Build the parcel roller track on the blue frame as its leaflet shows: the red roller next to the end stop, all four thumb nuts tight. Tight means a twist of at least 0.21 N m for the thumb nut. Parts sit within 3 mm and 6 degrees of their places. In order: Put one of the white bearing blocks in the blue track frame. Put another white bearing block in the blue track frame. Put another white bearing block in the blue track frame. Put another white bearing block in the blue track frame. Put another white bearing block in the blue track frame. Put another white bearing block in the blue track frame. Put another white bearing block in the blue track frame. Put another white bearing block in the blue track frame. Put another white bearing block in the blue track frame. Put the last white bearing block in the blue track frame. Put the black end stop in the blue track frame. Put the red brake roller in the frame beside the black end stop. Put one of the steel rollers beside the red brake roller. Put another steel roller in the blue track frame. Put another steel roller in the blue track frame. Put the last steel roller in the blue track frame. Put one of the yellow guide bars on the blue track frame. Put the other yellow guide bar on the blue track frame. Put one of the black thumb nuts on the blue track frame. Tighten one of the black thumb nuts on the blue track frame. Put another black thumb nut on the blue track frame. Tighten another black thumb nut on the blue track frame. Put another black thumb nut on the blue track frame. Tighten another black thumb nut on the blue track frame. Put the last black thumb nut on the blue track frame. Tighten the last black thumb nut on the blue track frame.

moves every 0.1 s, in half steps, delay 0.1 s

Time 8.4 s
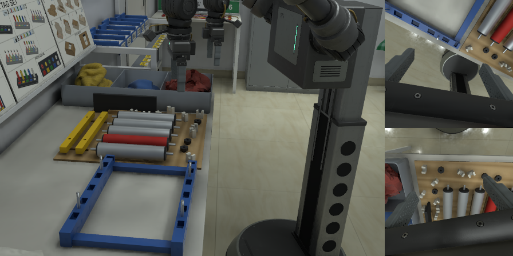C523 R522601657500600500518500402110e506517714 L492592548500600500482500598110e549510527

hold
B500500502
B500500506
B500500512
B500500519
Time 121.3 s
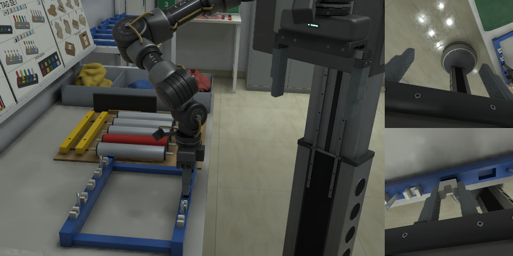C523 R500654514500600500510500600029e460562554 L543552402500600500432500573110e603470416

R500512500
R500514500
R500516500
R500518500
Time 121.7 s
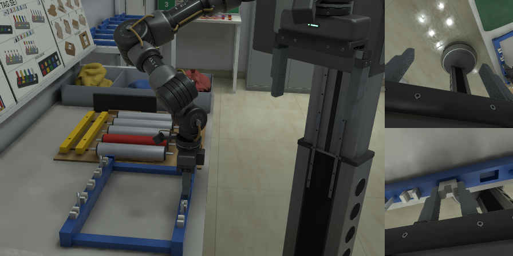C523 R500657514500600500510500600029e461564554 L543552402500600500432500573110e603470416

R500518500
R500514500
hold
hold
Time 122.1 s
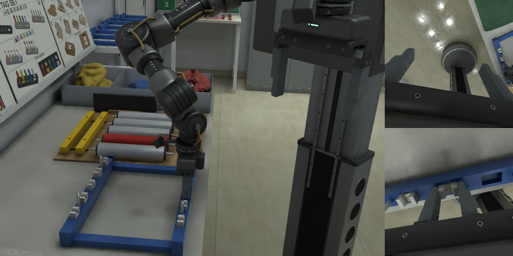C523 R500660514500600500510500600029e462565555 L543552402500600500432500573110e603470416

hold
R500506500500498500510
R500506500500498500509
hold
hold
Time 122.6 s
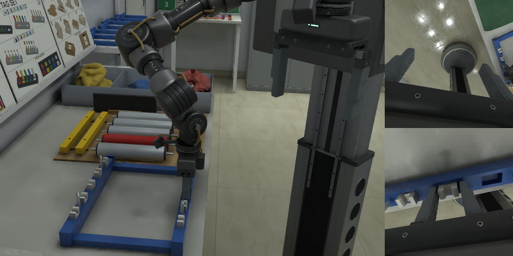C523 R500660514500600500509500600039e462566555 L543552402500600500432500573110e603470416

R500496500
R500474500
R498448500e483464494
R493434507500502500500e475440492
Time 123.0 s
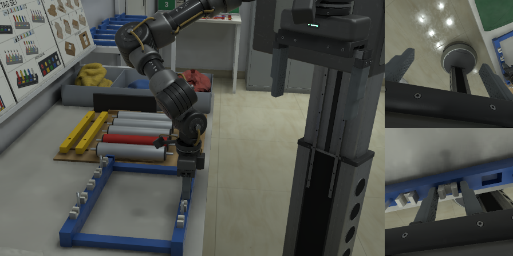C523 R500659514500600500509500600038e462565555 L543552402500600500432500573110e603470416

R487436520500504500500e470436502
R471456540500512500500e467452535
R454480563500520500500
R441502581502528500500
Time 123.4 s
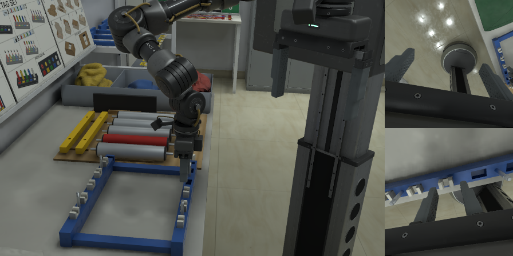C523 R496647519500600500514500599038e455553560 L543552402500600500432500573110e603470416

R432510592500530498500
R431514597500530498500
R435512598500528500500
R450512604500528500500
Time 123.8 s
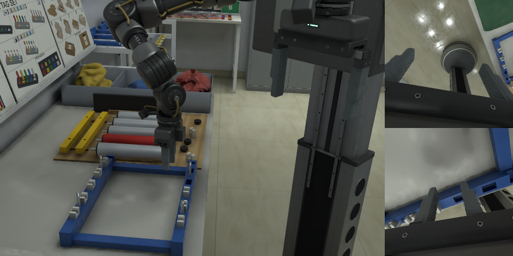C523 R485648535500600500531500595038e451552578 L543552402500600500432500573110e603470416

R466512612500528500500
R484512617500526500500
R499512617500524500500
R511512618500524500500
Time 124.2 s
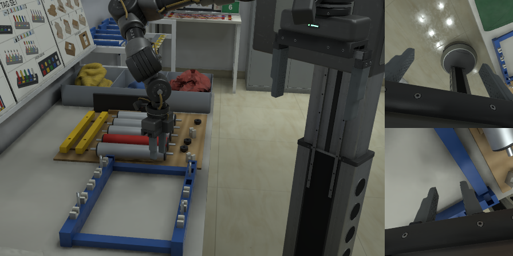C523 R477651556500600500548500588038e451550603 L543552402500600500432500573110e603470416

R520510614500526500500
R529510615500528500500
R535510614500530500500
R538510612500530500500
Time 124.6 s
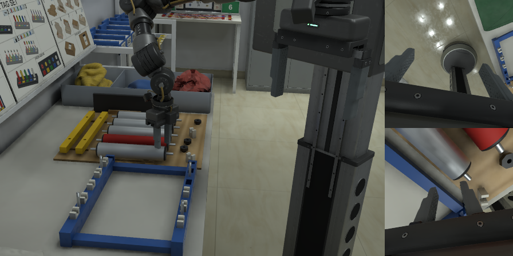C523 R480653579500600500563500578038e458547626 L543552402500600500432500573110e603470416

R542510609500528500500
R546510611500526500500
R548508608500524500500
R552508608500524500500
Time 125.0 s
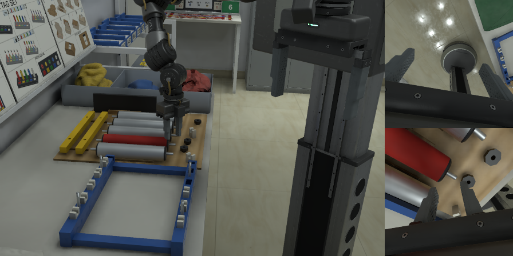C523 R488655601500600500577500564038e467541643 L543552402500600500432500573110e603470416

R553508604500524500500
R552508598500522500500
R550506592500520500500
R539506573498514500500
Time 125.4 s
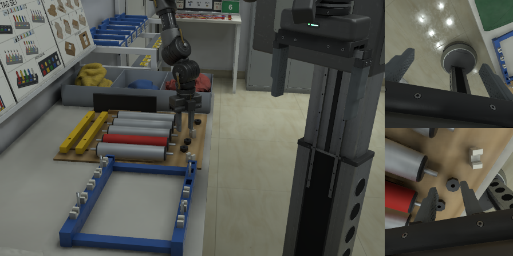C523 R498657621500600501586500551038e473535652 L543552402500600500432500573110e603470416

R527504549498510500500
R514502526
R505500509
hold
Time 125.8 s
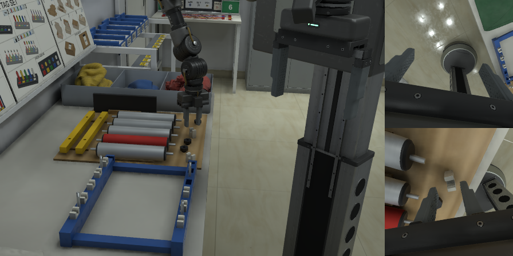C523 R504657633500600500590500544038e476534655 L543552402500600500432500573110e603470416

R502500500
hold
hold
R502516500500500500496
R502532500500498500500
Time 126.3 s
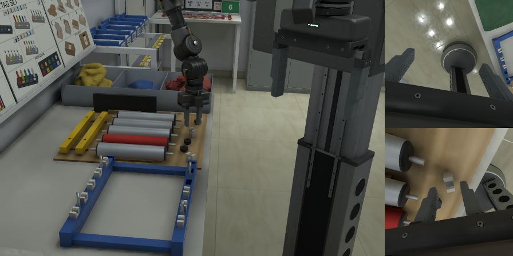C523 R504658633500600500590500544038e475534655 L543552402500600500432500573110e603470416

R502540500
R500534500
R500520500
hold
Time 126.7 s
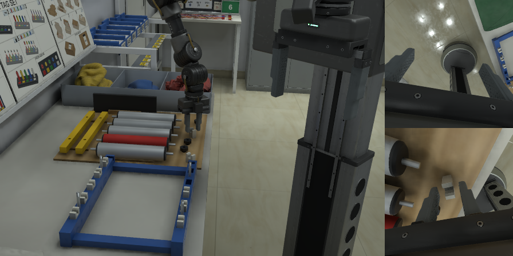C523 R505664633500600500589500545034e475540652 L543552402500600500432500573110e603470416

hold
hold
hold
hold
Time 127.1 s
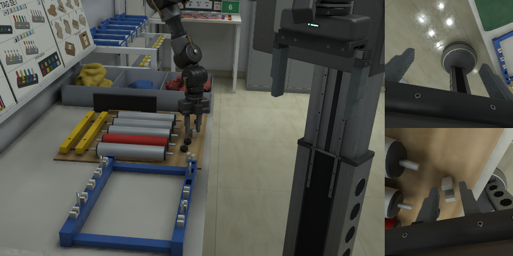C523 R505665633500600500589500545034e475541652 L543552402500600500432500573110e603470416

R500500500500500500466
hold
hold
hold
hold
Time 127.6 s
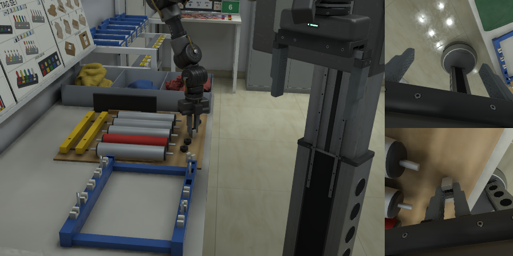C523 R505665633500600500589500545015e475541652 L543552402500600500432500573110e603470416

hold
R497486496
R495462491
R482440472
R466430448500504500500
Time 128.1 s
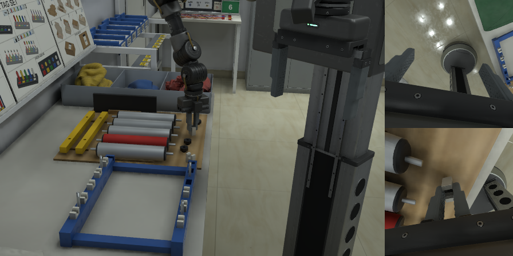C523 R504660632500600500589500545015e475538653 L543552402500600500432500573110e603470416

R452434422500510500500
R445450409500514500500
R437466402500518500500
R433476398500518500500
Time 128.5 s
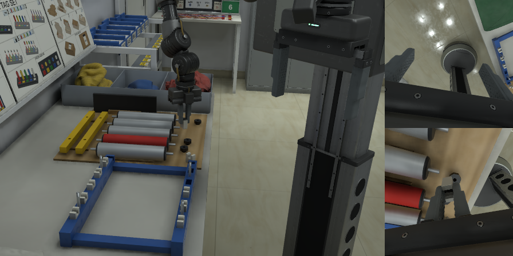C523 R495649617500600500592500538015e475529655 L543552402500600500432500573110e603470416

R437480396502516500500
R442482393502516500500e448544431
R452484392502516500500
R461484384500518500500
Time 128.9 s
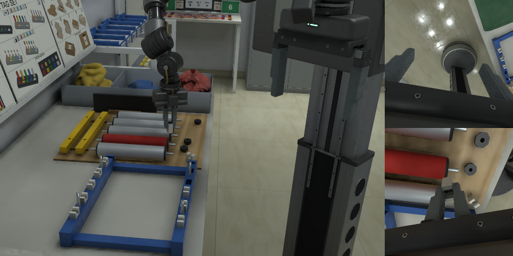C523 R483645596500600500596500527015e468536646 L543552402500600500432500573110e603470416

R481484381502518500500
R495482380500520500500
R514482383500520500500
R532484384500520500500
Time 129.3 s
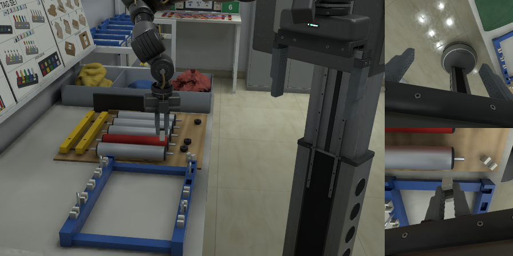C523 R479641573500600500599500515015e457544626 L543552402500600500432500573110e603470416

R548484386500518500500e461516340
R559484391500518500500e466494321
R562484398502518500500e477472311
R567484402502518500500e493468313
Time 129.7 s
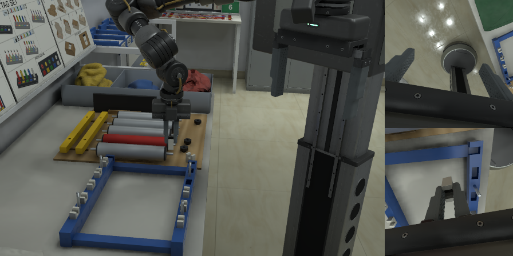C523 R489638551500600499600500503015e450548596 L543552402500600500432500573110e603470416

R560494411500516500500e512482341
R548512428500514500500e522508386
R533540451500510500500e523536436
R520564473e522552473
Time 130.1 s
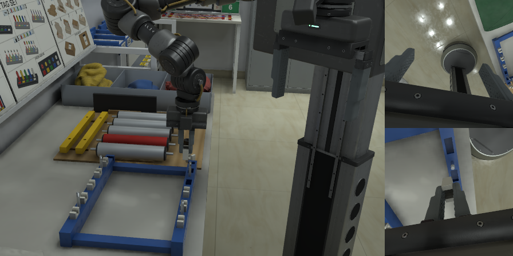C523 R499639534500600500600501492015e451545565 L543552402500600500432500573110e603470416

R510574488e520562501
R504566497e515556518
R500542500
R500522500
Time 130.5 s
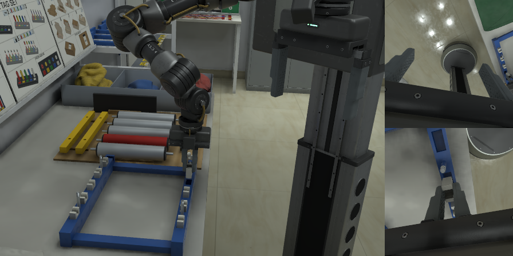C523 R501652532500600500600500491015e455556562 L543552402500600500432500573110e603470416

hold
hold
hold
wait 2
R500506500
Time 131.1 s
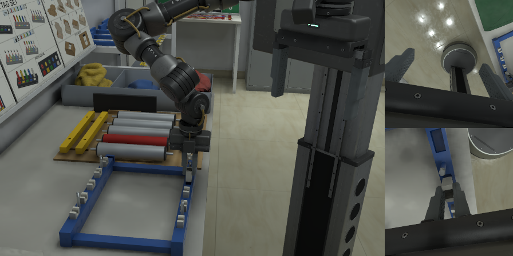C523 R501653532500600500600500491015e456558563 L543552402500600500432500573110e603470416

R500512502
R500516502
R498514500
R500514500
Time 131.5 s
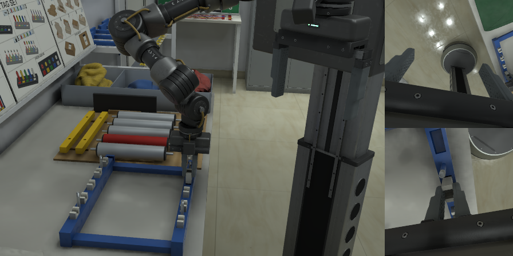C523 R501655532500600500600500491015e456559564 L543552402500600500432500573110e603470416

R500514500
R500518500
R500520500
hold
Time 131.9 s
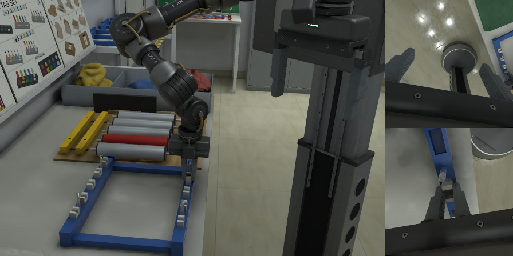C523 R501658532500600500600500491015e457561565 L543552402500600500432500573110e603470416

hold
R500504500
hold
hold
R500504500500500500519
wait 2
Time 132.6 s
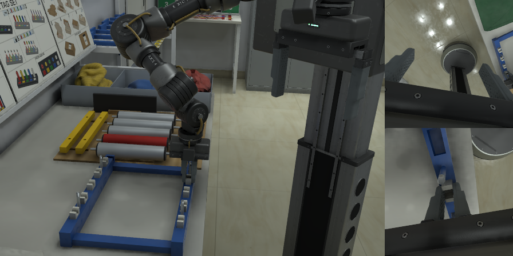C523 R501660532500600500600500491015e457562565 L543552402500600500432500573110e603470416

hold
hold
hold
R501486506
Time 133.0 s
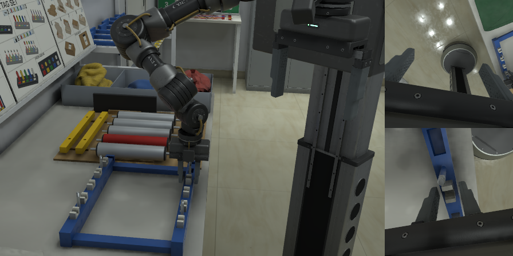C523 R501660532500600500600500491034e457563565 L543552402500600500432500573110e603470416

R500466512
R499454524500498500500
R502458540500490498500
R503472550500480498500
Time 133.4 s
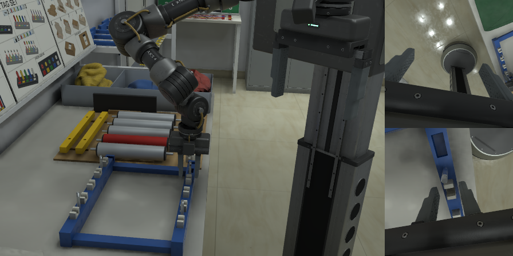C523 R501655534500600500600500492034e456559566 L543552402500600500432500573110e603470416

R501484550500470500500
R503492548500464500500
R503496550502462500500
R504500554502460500500e493496539
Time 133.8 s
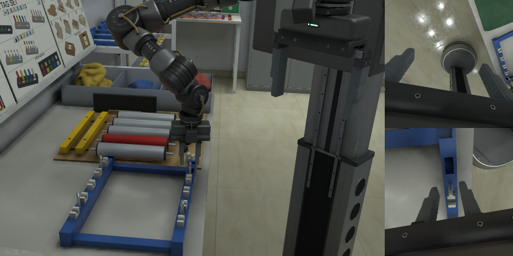C523 R502651544500600499600500510034e453557574 L543552402500600500432500573110e603470416

R502502558500462500500
R503504562500462500500
R501508564500462500500
R503510564500460500500
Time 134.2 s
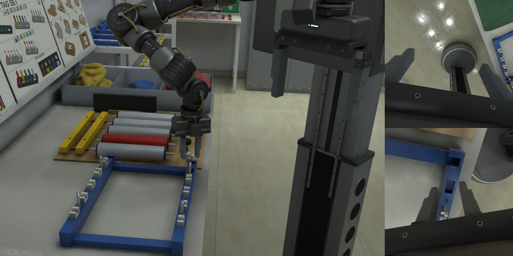C523 R502651556500600500592500539034e452557587 L543552402500600500432500573110e603470416

R503510560500460500500
R502508554500462500500
R501508548500462500500
R503510546500464500500
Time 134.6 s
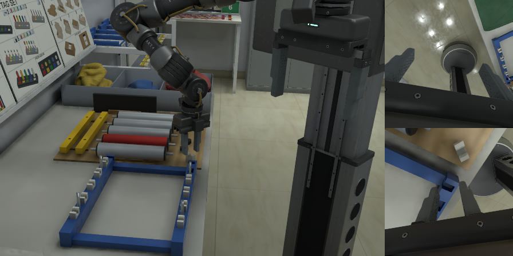C523 R502653567500600500581500559034e453557598 L543552402500600500432500573110e603470416

R503512546500470500500
R500514544500480500500
R502518540500490500500
R502516528
